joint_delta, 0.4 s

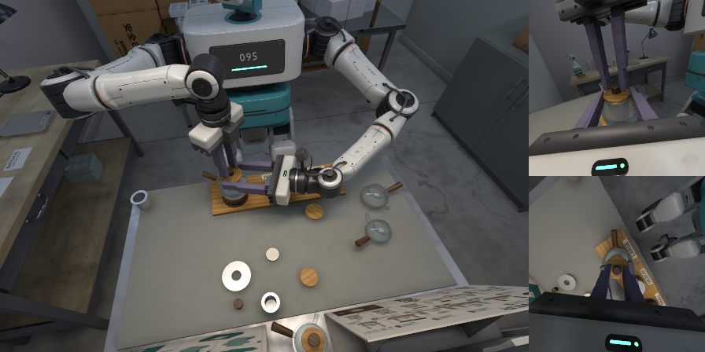R joints 102 30 -84 107 -76 99 -152, 398 -91 158, 0 -1 -100, -77 63 0, 27. L joints 70 32 -87 87 -19 53 -96, 399 -89 130, -35 -93 -12, -94 35 0, 59. Torso joints 226. Base. Camera 815 -30 648, -61 5 -79, 13 99 -4

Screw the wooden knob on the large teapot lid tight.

R501501499501501498523487 L500500500500500500500495 B500500500
